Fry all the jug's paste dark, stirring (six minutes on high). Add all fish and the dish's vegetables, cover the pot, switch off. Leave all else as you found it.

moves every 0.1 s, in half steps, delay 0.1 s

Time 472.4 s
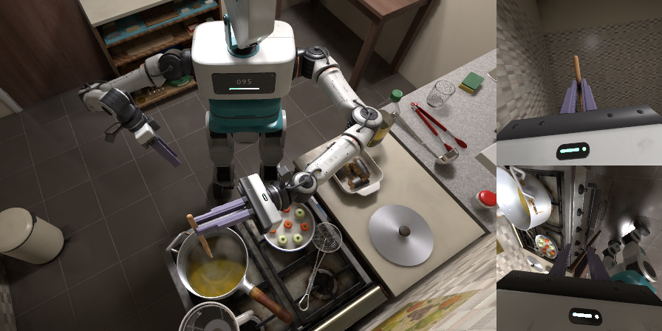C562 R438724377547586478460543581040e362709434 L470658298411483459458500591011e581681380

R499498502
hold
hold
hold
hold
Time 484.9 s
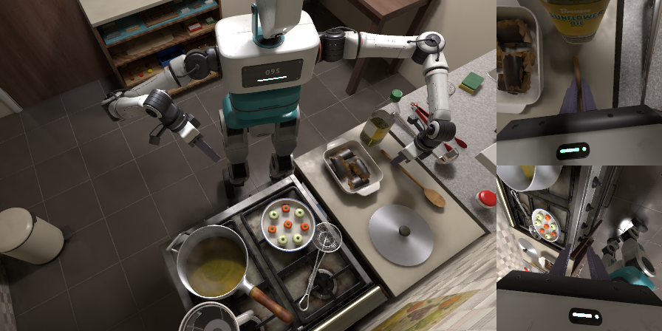C562 R470723380549586488448540576040e386708422 L641765396490598514581500559011e650683459

L500506500
hold
hold
hold
hold
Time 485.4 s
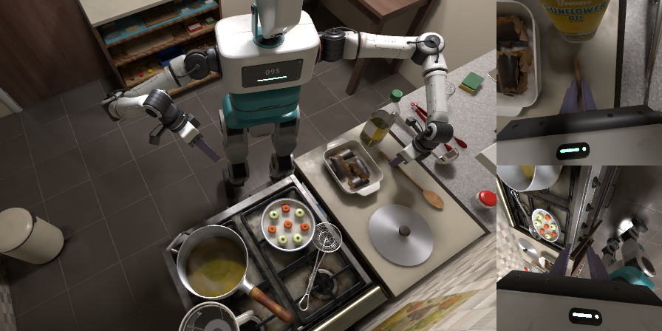C562 R470723380549586488448540576040e386708422 L641767396490598514581500559011e650683459

hold
hold
L500500500500500500529
hold
hold
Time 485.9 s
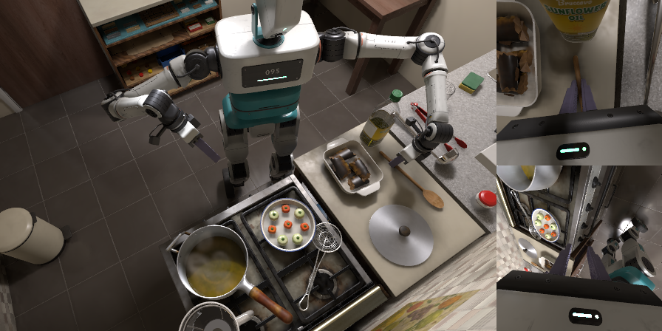C562 R470723380549586488448540576040e386708422 L641767396490598514581500559011e650683459

hold
hold
hold
L501492498
L501478496
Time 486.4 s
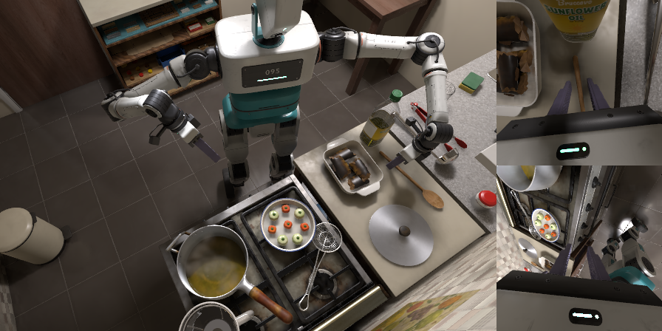C562 R470723380549586488448540576040e386708422 L641767396490598514581500559040e650683459

L504458495
L506440495
L504426495
L501418498
L500412500
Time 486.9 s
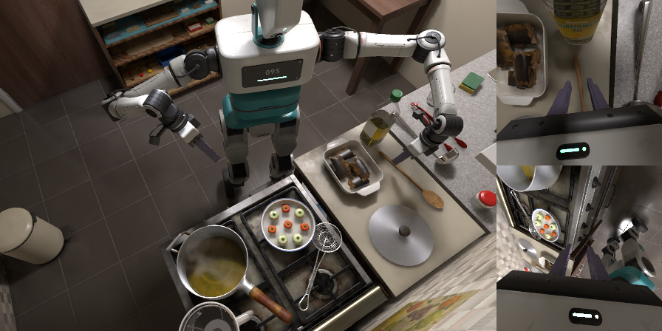C562 R470723380549586488448540576040e386708422 L641754394490598514581500559040e650681460

L500412500
L500418500e494472492
L500428500
L500442500
L500460500
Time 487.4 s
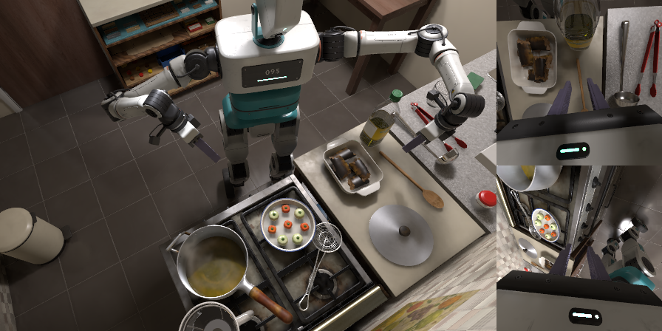C562 R470723380549586488448540576040e386708422 L641732394490599514581500559040e649675460

L500478500
L500490500
hold
hold
hold
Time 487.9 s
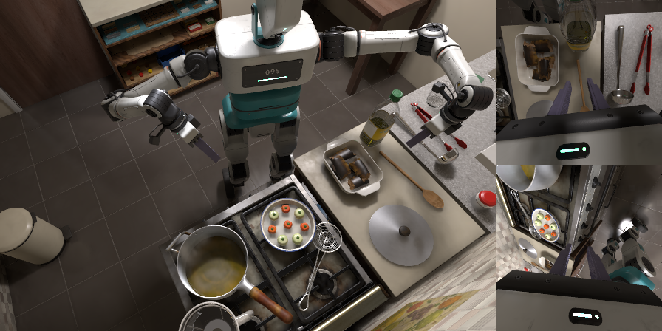C562 R470723380549586488448540576040e386708422 L641725394490598514581500559040e648673459

B500500498
B500500493
B500500485
B500500477
L498500499 B500500469
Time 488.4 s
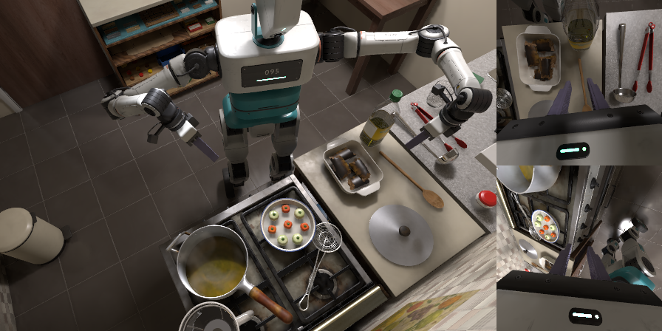C562 R468723381549586487450540577040e385708425 L640725392490598514582500557040e648673456

B500500461
R498500502 L498500498 B500500453
B500500447
B500500441
B500500435
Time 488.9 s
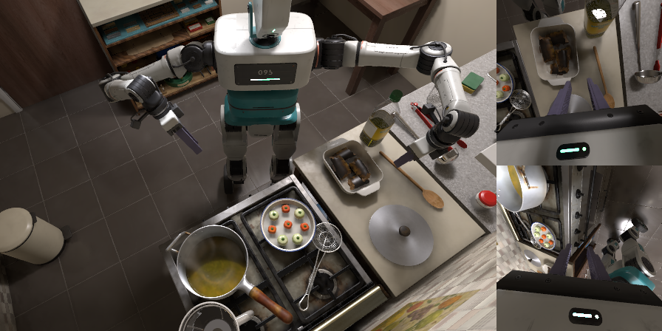C562 R453722389546586479463540584040e379708446 L625726372492598516590500543040e643673434

L498500500 B500500430
L498500500 B500500427
B500500424
B500500421
B500500419
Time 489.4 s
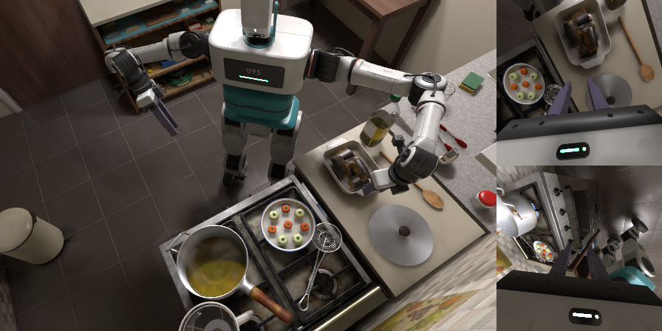C562 R432722408539586468487540591040e376708483 L593726346497598517598500518040e627673401

B500500418
B500500419
B500500420
L500500500 B500500422
B500500424
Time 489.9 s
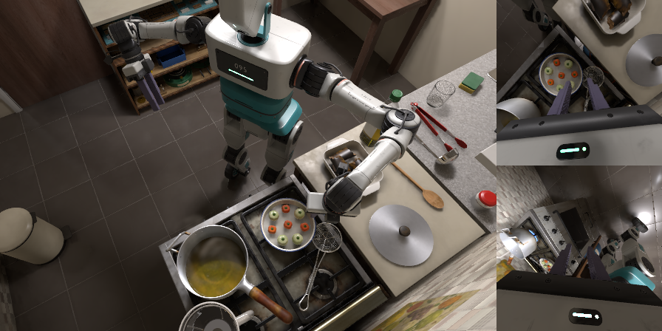C562 R416722436527586457516540590040e385708525 L549726328503598518599500486040e598673369

B500500428
B500500432
B500500437
B500500443
B500500450
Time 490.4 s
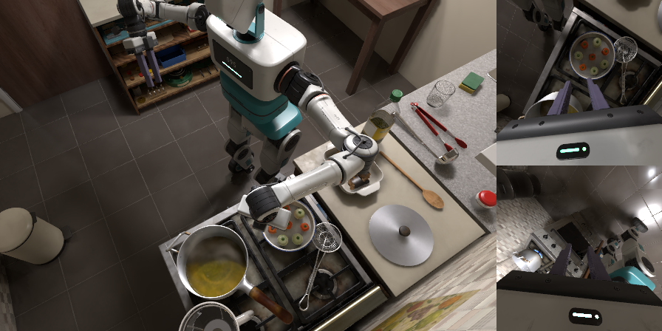C562 R409722464515586451539540583040e403708557 L508726323507598516592500460040e567673350

L501500499 B500500456
B500500463
L503500500 B500500471
B500500480
R501500498 B500500488
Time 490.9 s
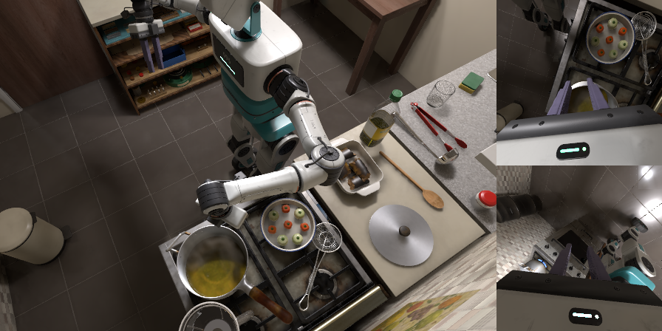C562 R408723480507586450552540576040e417708574 L484726326510598515584500446040e546673343

R500500497 L501500498 B501500495
B509500499
B524500501
B539500500
B550500500
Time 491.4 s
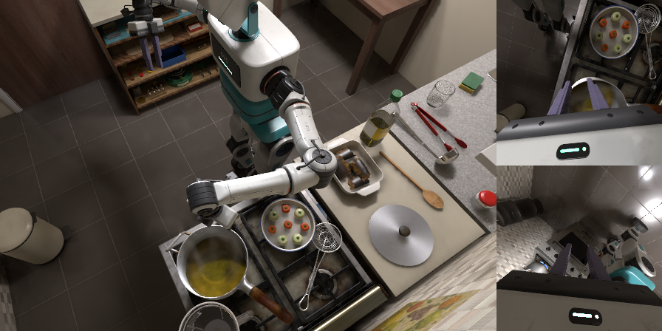C562 R405722481505586450553540574040e415708573 L478725325509599514583500444040e540673340

B556500500
B556500500
B551500499
L502500501 B542500499
B530500500
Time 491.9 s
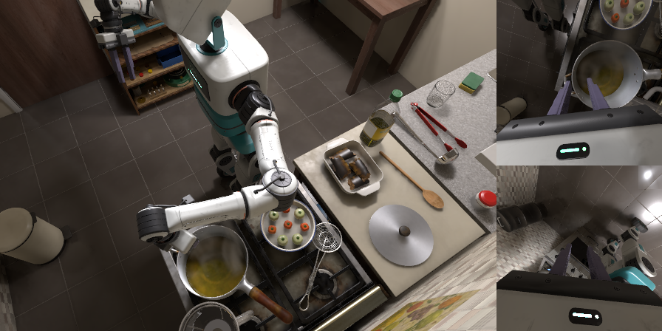C562 R379723465506586450554540575040e390708559 L452726309510598515583500444040e515673325

B514500500
B502500503
B498500511
B499500521
L500502497 B500500531
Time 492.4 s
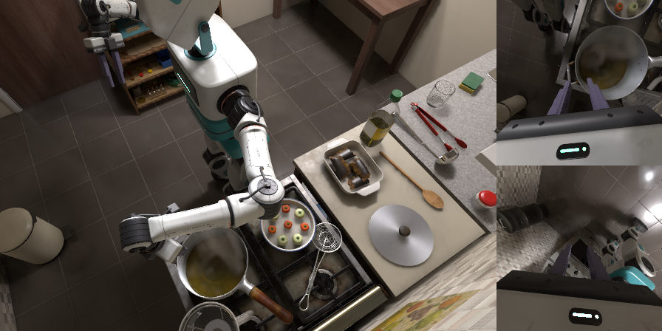C562 R373722461506586450552540575040e382708553 L447725306510598515584500445040e509673322

B501500541
R501500498 B501500549
L503500500 B500500556
B500500563
B500500569
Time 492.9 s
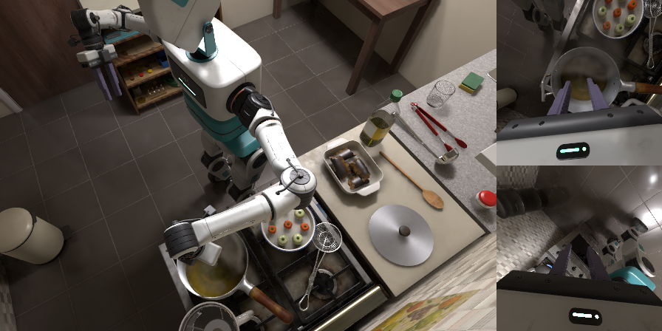C562 R373723445513586451541540582040e367708536 L468726303507598516591500458040e531673329

B500500574
R502500499 B500500577
B500500578
B500500578
B500500578
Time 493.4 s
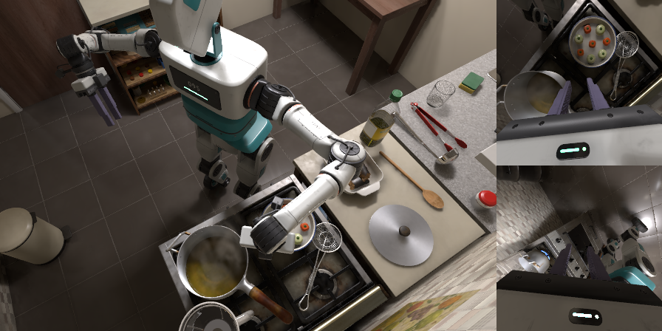C562 R379723417526586457517540590040e348708502 L511726306503598517599500484040e565673349

B500500577
B500500573
B500500568
B500500563
B500500556
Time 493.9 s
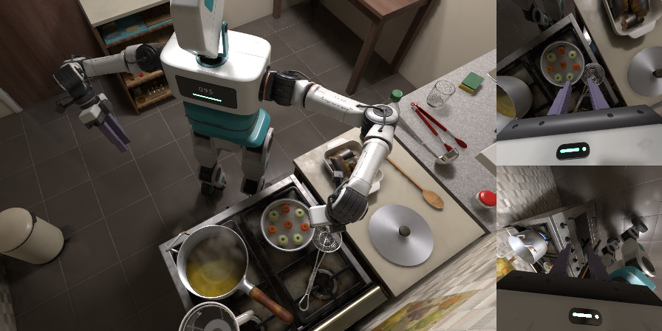C562 R396723388538586467488540591040e340708464 L555726324497598517599500516040e591673378

B500500548
R498500500 B500500540
B500500531
L498498500 B500500521
B500500511
